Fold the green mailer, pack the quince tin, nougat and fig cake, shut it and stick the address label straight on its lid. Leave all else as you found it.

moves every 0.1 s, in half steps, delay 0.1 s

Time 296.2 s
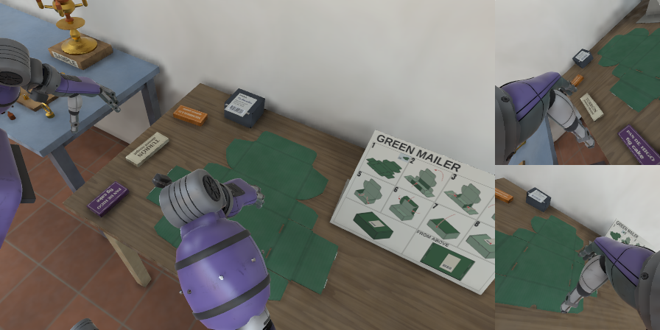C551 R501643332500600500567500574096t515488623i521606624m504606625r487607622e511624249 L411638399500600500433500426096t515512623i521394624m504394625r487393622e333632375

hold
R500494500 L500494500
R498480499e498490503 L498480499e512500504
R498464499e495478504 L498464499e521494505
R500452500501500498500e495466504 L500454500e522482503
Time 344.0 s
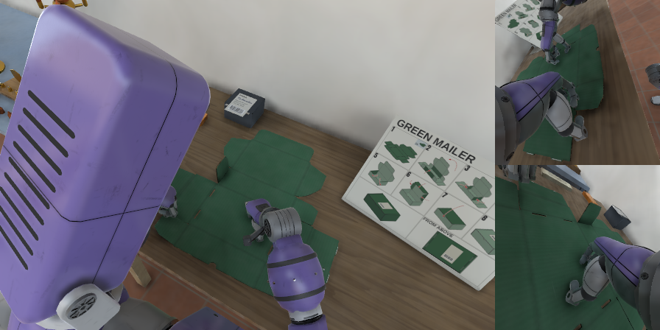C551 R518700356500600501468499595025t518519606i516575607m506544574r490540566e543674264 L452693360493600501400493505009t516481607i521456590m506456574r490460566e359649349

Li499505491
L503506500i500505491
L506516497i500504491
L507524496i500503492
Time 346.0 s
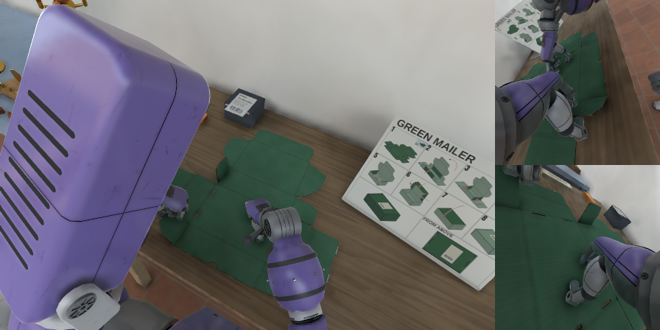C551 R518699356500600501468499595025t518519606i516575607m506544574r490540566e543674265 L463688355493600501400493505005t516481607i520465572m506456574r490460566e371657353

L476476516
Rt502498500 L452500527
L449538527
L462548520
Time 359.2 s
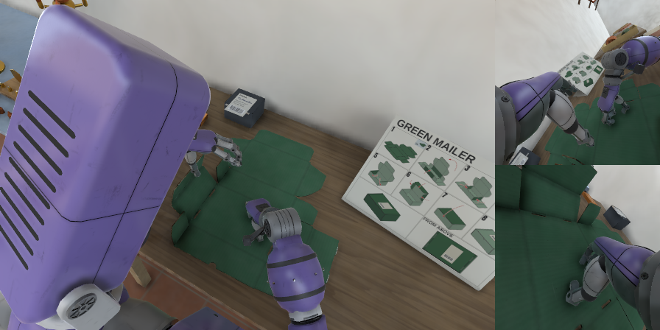C551 R518699355500600501468499595026t518519607i516576609m506544574r490540566e543674265 L492652370538592501408538494096t515512623i521394624m504394625r487393621e389657362

R507438499499498499500t499500500i499506502 L522560480496474525500
R521416500499496499500i500496498 L523564477496472525500
R558434505496486498500t498500499i501493496 L523564477496472525500
R600470513493474498500 L522566480496474525500
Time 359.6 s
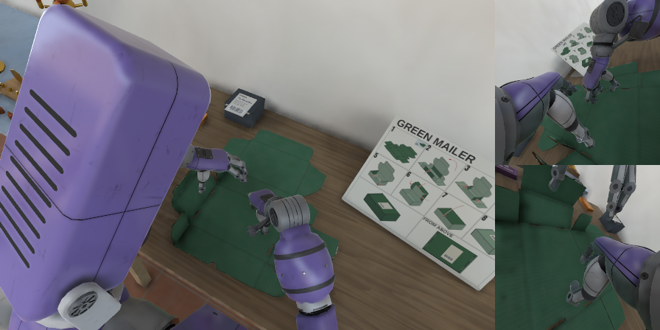C551 R524685356502600499464501593027t517519607i516578609m506544574r490540566e549668269 L496666365519598504406520473096t515512623i521394624m504394625r487393621e399661362

R628490517493470498500i501497498 L524578484494474524500
R634494518495468497500 L525592486493476519500
R622506520497470497500 L522590489495480515500
R609524526497476497500 L519578491495482512500
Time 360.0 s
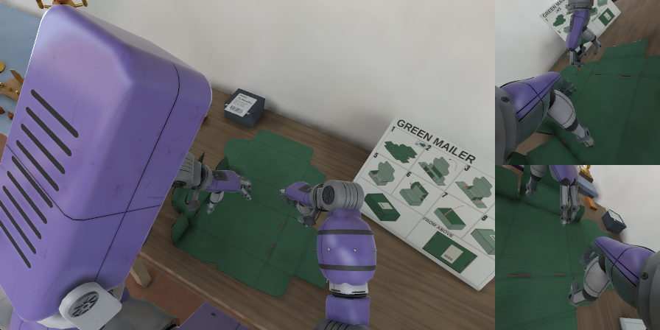C551 R552684359503600496443505582025t516519606i517575607m506544574r490540566e556657275 L500685362503600501410504456096t515512623i521394624m504394625r487393621e408668357

R578542527497486497500 L513558494497490508500
R548550527497492497500 L504540496
R524540518 L499532499
R509518508 L499530501
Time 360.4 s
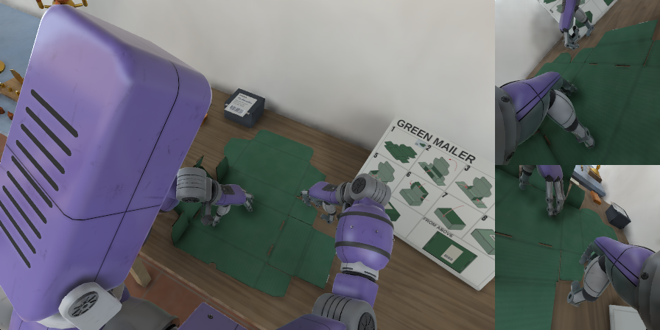C551 R564693364504600494437507577025t516519606i517575607m506544574r490540566e554653283 L502695361500600500412500452096t515512623i521394624m504394625r487393621e409671354

L500522500
L497520500m500498501
hold
R500504503 Lt501500500
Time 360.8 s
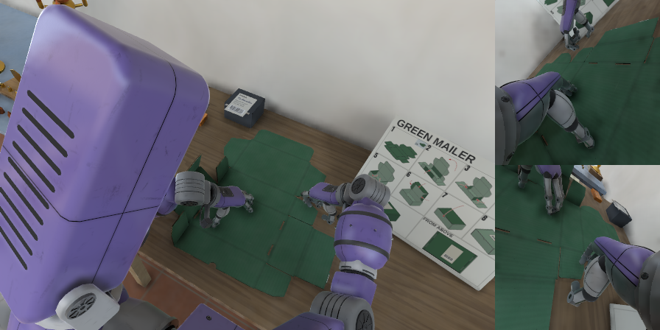C551 R564693364505600494437508577025t516519606i517575607m506544574r490540566e554653283 L502695361502600502412503452096t515512623i521394624m504395624r487393621e408672353

hold
hold
Li501500500r500513502
Li502500500m501498501r501546492
Lm502498501r502562468
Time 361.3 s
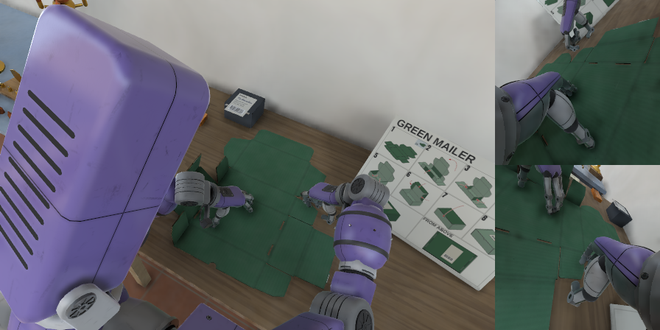C551 R564693364505600494437508577025t516519606i517575607m506544574r490540566e554654283 L502695361502600502412503452096t515513623i522394624m504395625r487400623e408672353

Li502500500r502549449
Lr502523456
Lm502498501
Lm502498501
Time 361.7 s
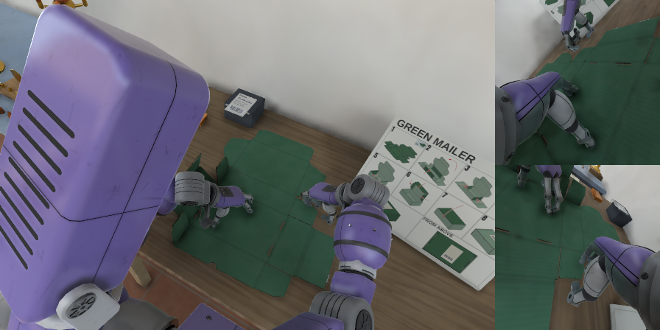C551 R564693364505600494437508577025t516519606i517575607m506544574r490540566e554654283 L502695362502600502413503452096t515513623i524396625m505395625r490460573e408672353

Lr500500495
Ri501497501 Lm502497501
Ri504494503 Lm503497501
Ri504489496 L499518499496500504500
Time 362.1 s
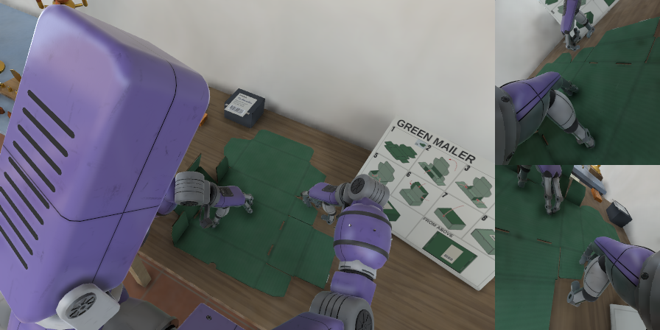C551 R564693364505600494437508577025t516519606i517574608m506544574r490540566e554654283 L502695362502600502413503451096t515513623i524396625m505395625r490460566e408672353

Ri503489495 Lt499499500
Ri502489495 Lm503496501
Ri501490494
Ri501491493
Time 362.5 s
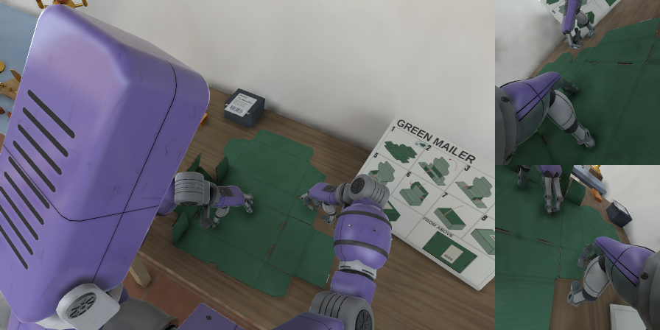C551 R564693364505600494437508577018t516519606i521560604m506544574r490540566e554654283 L502695362503600502413503451096t515513623i524396625m506395625r490460566e408672353

Ri500491493 Lm502495501
Ri499492492
Ri499493492
Ri499493492
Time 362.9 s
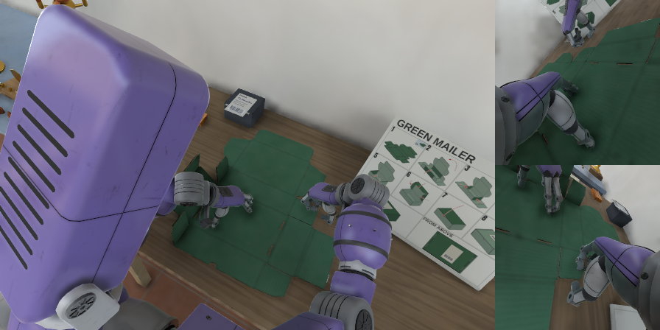C551 R564693364505600494437508577012t516519606i521549594m506544574r490540566e554654283 L502695362503600502413504451096t515512623i524396625m506395626r490460566e408672353

Ri499494491 Lt500498500m502494500
Ri499495491
Ri499496491 Lt500497500
Ri500496492 Lt500495501
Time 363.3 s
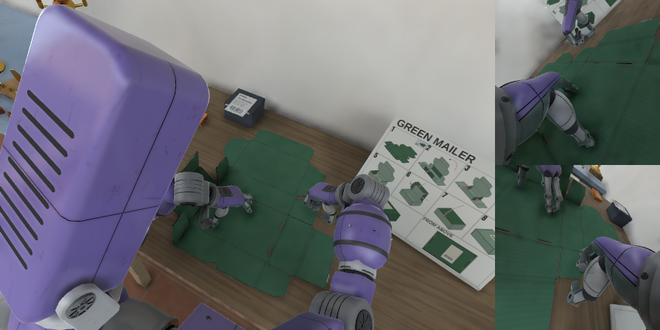C551 R564693364505600494437508577009t516519606i520542583m506544574r490540566e554654283 L502695362503600502413503451096t515512622i524396625m506394626r490460566e408672353

Ri500496493 Lm502494500
R503504503i500496494
Ri500497495
R503502503 L501520499
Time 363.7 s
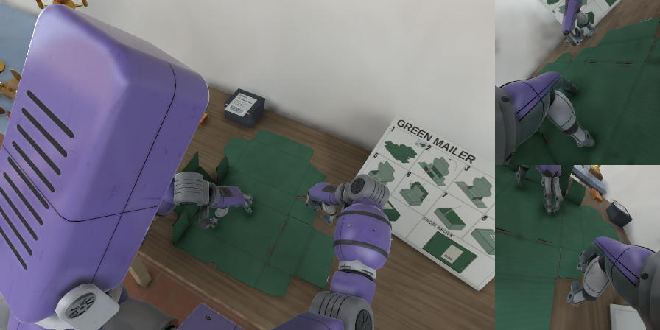C551 R564693365505600494437508577006t516519606i520537574m506544574r490540566e554654284 L502695362503600502413503451096t515512622i524396625m506394625r490460566e408672353

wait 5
Lm502497500
hold
hold
Lm502498500
hold
Lm501499500
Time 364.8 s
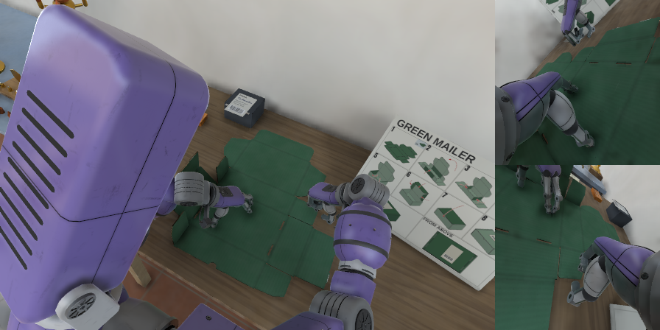C551 R564693365505600494437508577006t516519606i520536572m506544574r490540566e554653284 L502696362502600501413502451096t515512622i524396625m506392625r490460566e408672353

Lm501499501
Lm501500501
hold
Lt501496501
Lm502501501
hold
hold
Lm501502502
hold
hold
Lt501496501
Lm501502501
hold
Lm501503501
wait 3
Lt502496501m502504502
hold
hold
R500512503 Lm501504502
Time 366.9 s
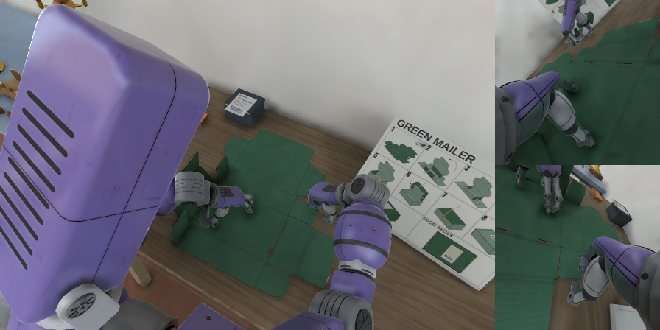C551 R564693365505600494437508577006t516519606i520536572m506544574r490540566e554653284 L502695362502600502413503451096t515512622i524396625m507393625r490460566e408672353

R498522504 L500522497
R497528505 Lm501505502
R497526505
R496528504 L499524499
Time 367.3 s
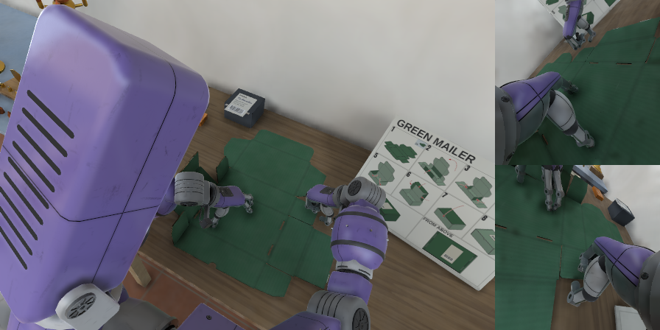C551 R563698365505600494437508577006t516519606i520536572m506544574r490540566e553655284 L502695362503600502413503451096t515512622i524396625m506393625r490460566e408672353

R494526505
R487516509
R482504510
R488502508 Lm501505502
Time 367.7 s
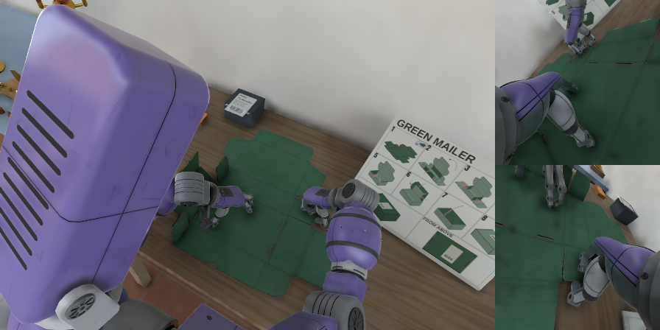C551 R561701367506600494437508577007t515518606i520536572m506544574r490540566e552656285 L502695362503600502413503451096t515512622i524396625m506393625r490460566e408672353

R493500507501500501500
R494492505t502502500 Lt501495501
R494480505
R493470507
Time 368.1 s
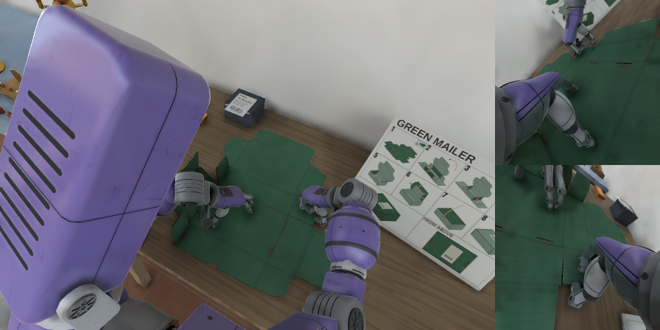C551 R561699367505600495437507577008t514517608i520536572m506544574r490540566e552656285 L502695362503600502413503451096t515512622i524396625m506393625r490460566e408672353

R487464509
R481460512
R474460515
R466462519
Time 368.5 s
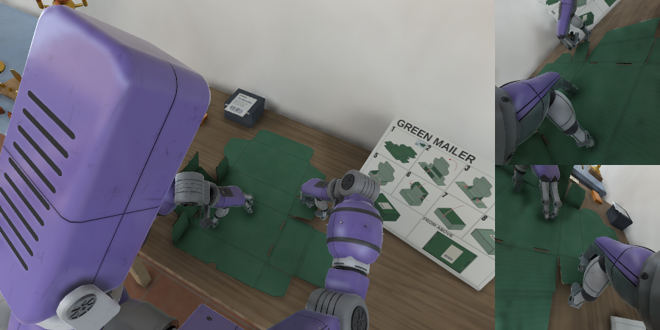C551 R558690368506600495437507578008t514517608i520536572m506544574r490540566e553654286 L502695362503600502413503451096t515512622i524396625m506393625r490460566e408672353

R466468519 Lm502505502
R497480503
R533494486
R552520478 Lt501496501
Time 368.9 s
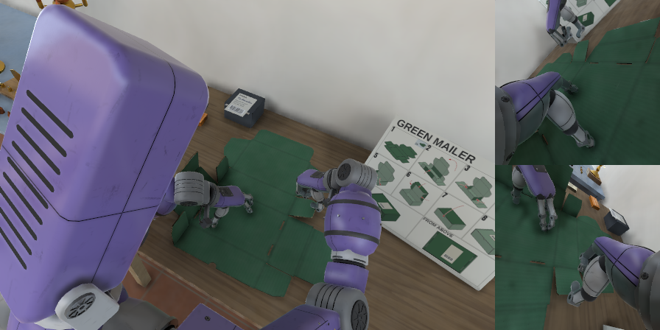C551 R558685368505600495437507577005t516519607i520536572m506544574r490540566e553652286 L502695362503600502413503451096t516512622i524396625m507393625r490460566e408672353

R548546479 Lm501506501
R531540486
R513516496
Lm501506502
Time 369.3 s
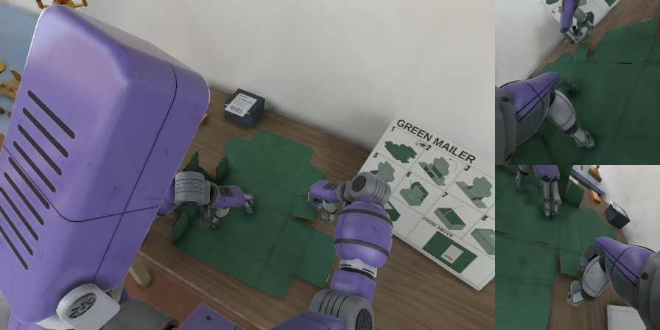C551 R564691365505600495437507577005t516519607i520536572m506544574r490540566e554653284 L502696362502600502413503451096t515513622i524396625m507393625r490460566e408672353

R500502503
hold
hold
Lm501507502
hold
Lt501495501m501507503
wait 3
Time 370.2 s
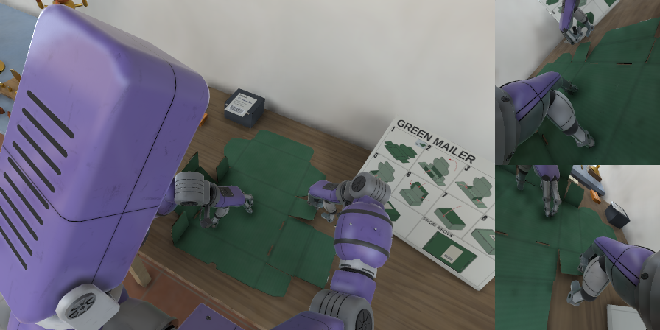C551 R564691365505600495437507577005t516519607i520536572m506544574r490540566e554653284 L502695362503600502413503451096t515512622i524396625m506393625r490460566e408672353

R500534503
R495562507 Lt500496501
R478552517505500506500
R463518525511500509500 Lm501507502
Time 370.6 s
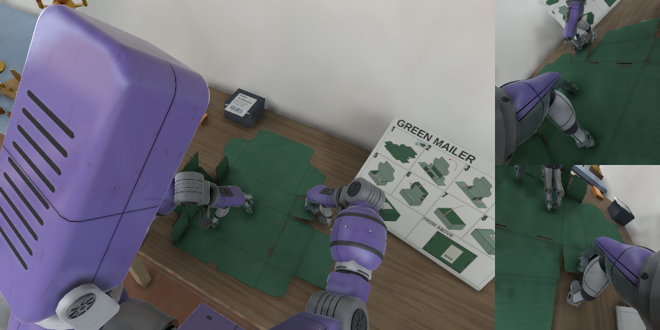C551 R562700367503600497437505578005t516519607i520536572m506544574r490540566e552657284 L502695362503600502413504451096t515513622i524396625m506394626r490460566e408672353

R463484522
R466462519
R456450526501500501500
R442448531 Lt500495501
